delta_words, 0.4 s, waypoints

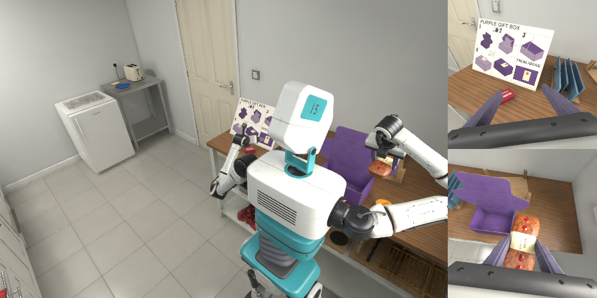R 594 663 803, 36 86 35, 70 0 -72, 60. L 122 870 1378, 40 51 76, 92 -21 -33, 105. Base. Camera 1034, -5 56 83, 100 9 0

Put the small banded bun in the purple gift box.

R up 1 close 1 L left 8 down 50 away 50 tipnear 17 ccw 17 tipleft 11 B500500500
